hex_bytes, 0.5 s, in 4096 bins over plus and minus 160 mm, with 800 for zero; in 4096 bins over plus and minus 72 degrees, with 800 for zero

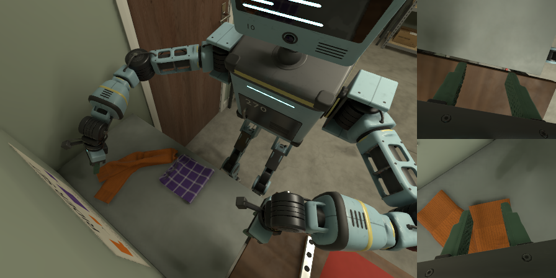R -453 742 395, -32 92 -23, -58 0 81, 39. L 147 649 155, -16 98 12, 58 -1 81, 53. Base. Camera 1617, 2 81 59, 100 -2 0

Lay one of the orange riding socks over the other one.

68C800A3E800800800A4F800800800800800800840800800800
